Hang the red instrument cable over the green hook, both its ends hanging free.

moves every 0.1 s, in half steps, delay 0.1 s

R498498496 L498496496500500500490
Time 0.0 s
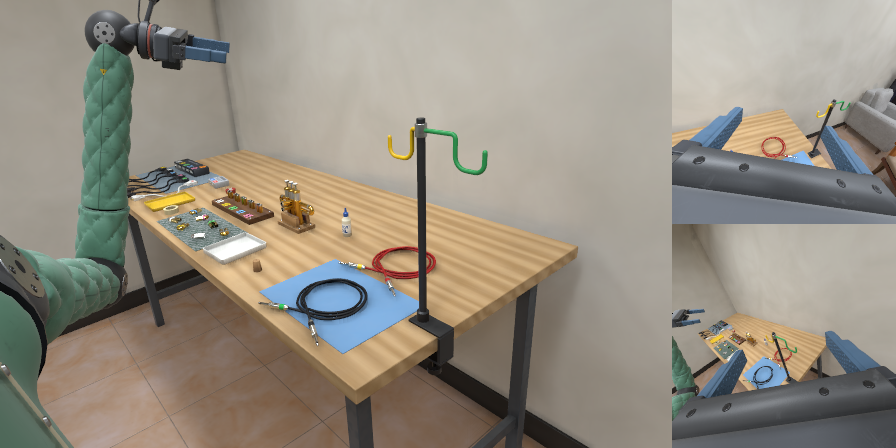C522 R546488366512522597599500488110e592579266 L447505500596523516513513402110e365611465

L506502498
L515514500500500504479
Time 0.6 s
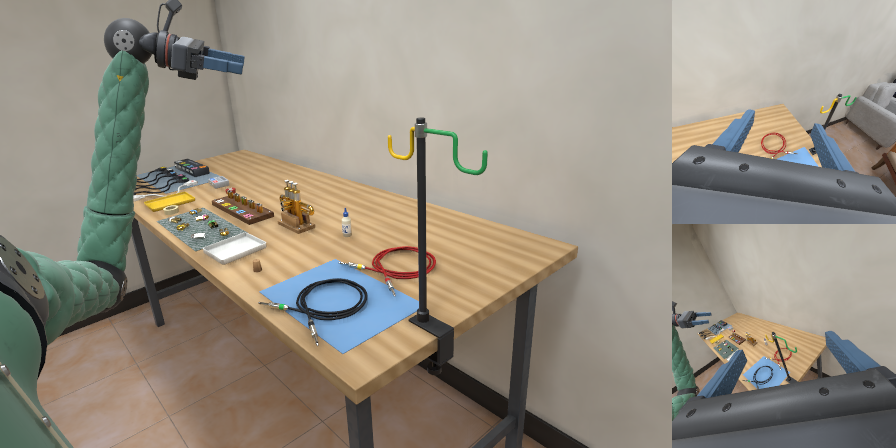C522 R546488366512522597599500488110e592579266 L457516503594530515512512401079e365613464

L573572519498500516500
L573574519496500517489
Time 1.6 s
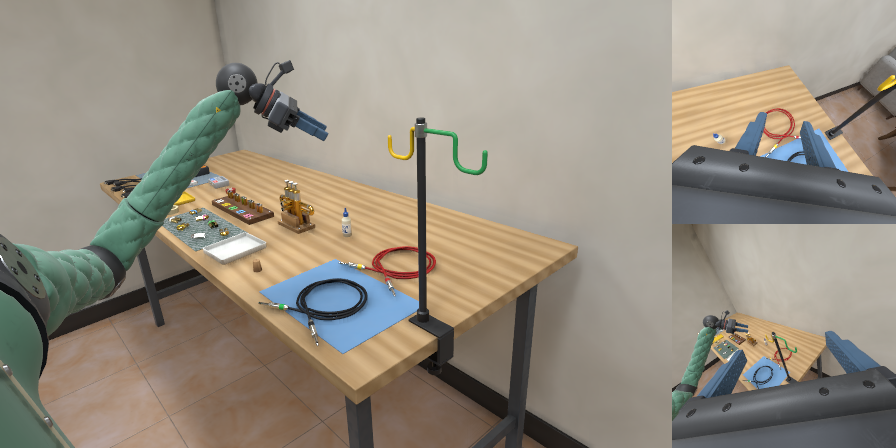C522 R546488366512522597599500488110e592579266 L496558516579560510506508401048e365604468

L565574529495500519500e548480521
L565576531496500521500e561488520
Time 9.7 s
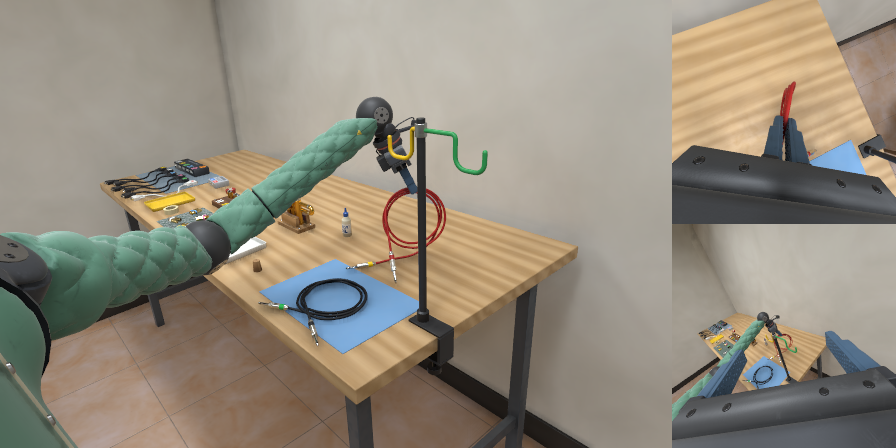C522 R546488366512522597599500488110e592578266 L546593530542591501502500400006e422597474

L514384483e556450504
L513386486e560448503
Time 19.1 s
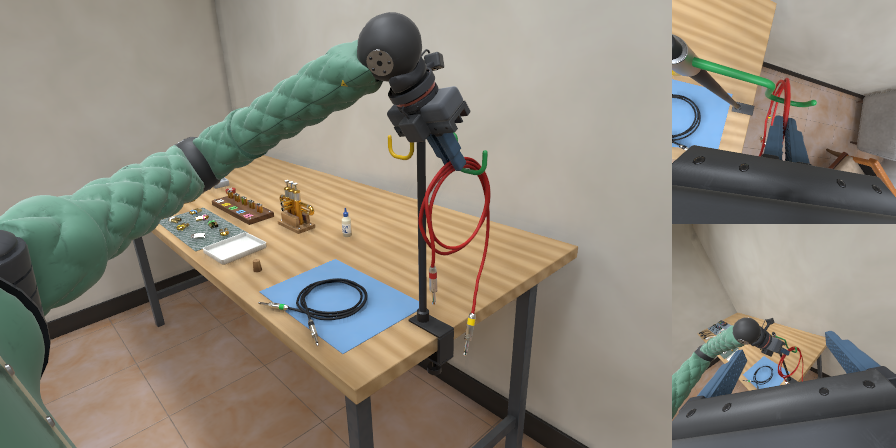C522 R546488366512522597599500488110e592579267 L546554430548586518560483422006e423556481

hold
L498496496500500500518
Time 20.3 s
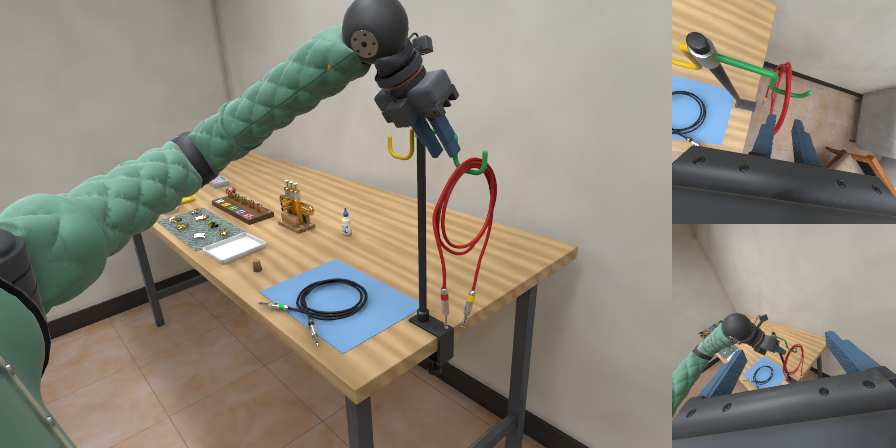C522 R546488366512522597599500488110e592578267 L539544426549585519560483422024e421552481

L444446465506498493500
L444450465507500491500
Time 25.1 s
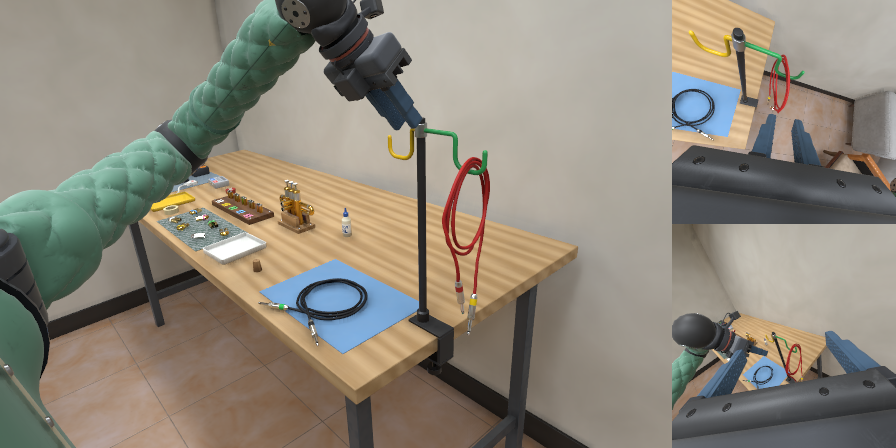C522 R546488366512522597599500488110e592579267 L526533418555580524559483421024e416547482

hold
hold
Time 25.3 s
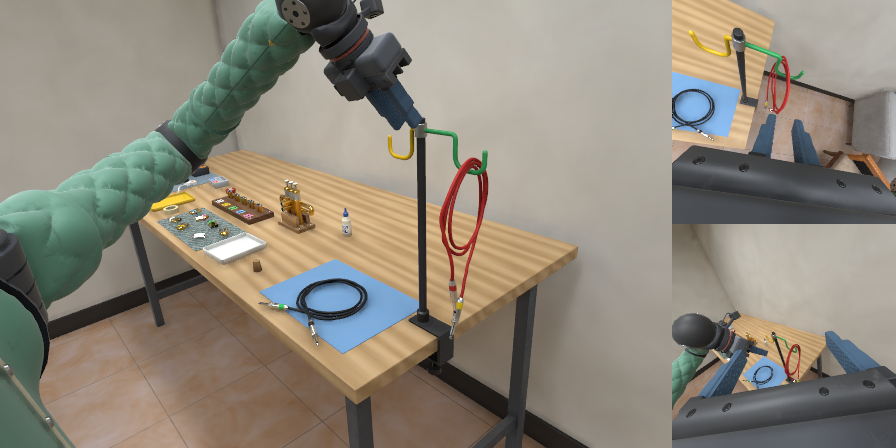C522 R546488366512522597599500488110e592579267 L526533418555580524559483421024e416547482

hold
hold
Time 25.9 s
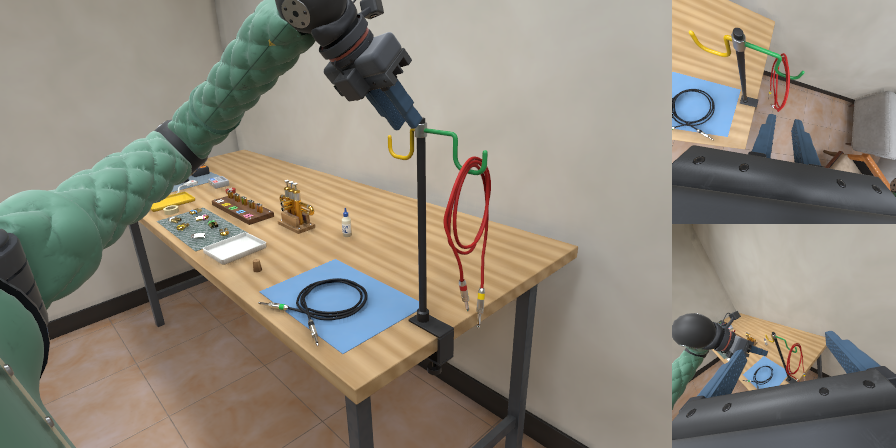C522 R546488366512522597599500488110e592579267 L526533418555580524559483421024e416547482

hold
hold
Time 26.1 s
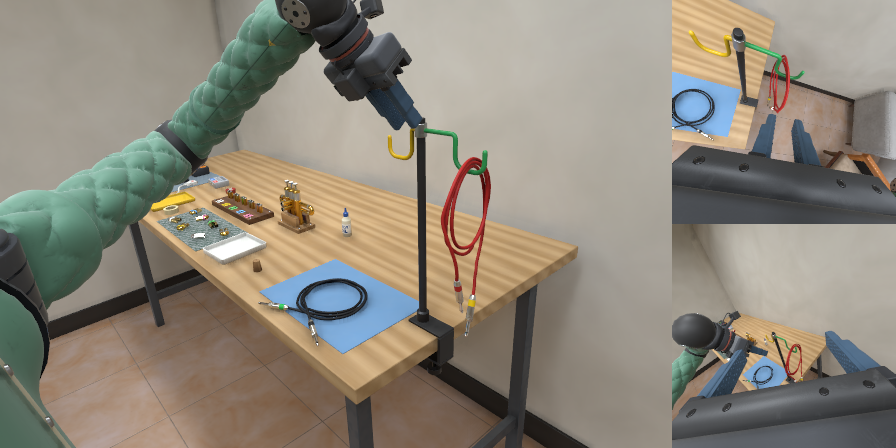C522 R546488366512522597599500488110e592579267 L526533418555580524559483421024e416547482

hold
hold
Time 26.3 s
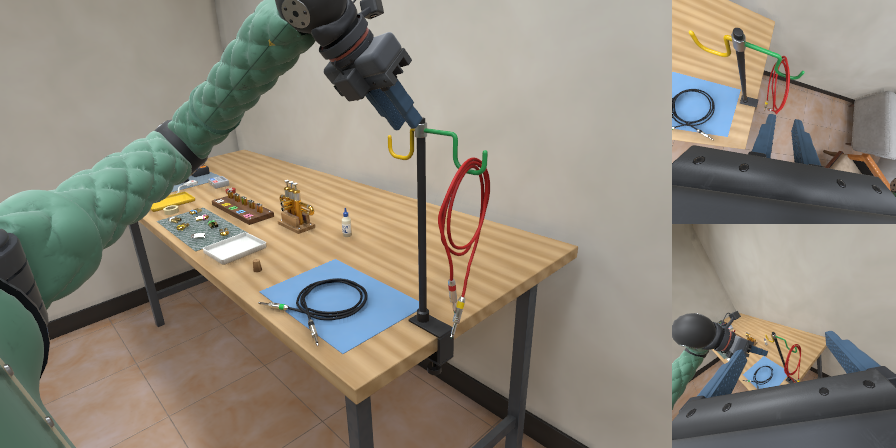C522 R546488366512522597599500488110e592579267 L526533418555580524559483421024e416547482

hold
hold
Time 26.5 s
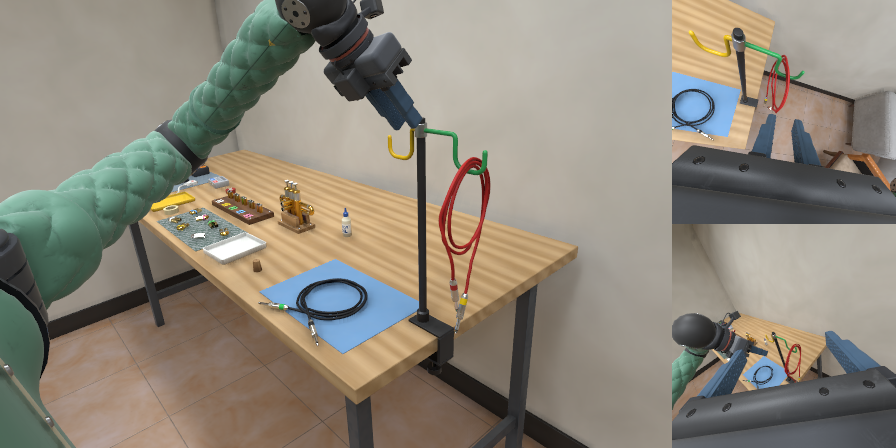C522 R546488366512522597599500488110e592579267 L526533418555580524559483421024e416547482

hold
hold
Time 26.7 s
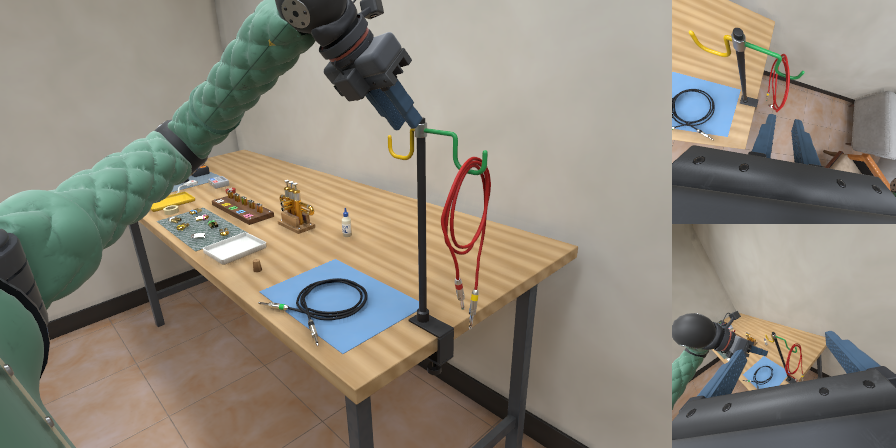C522 R546488366512522597599500488110e592579267 L526533418555580524559483421024e416547482

done
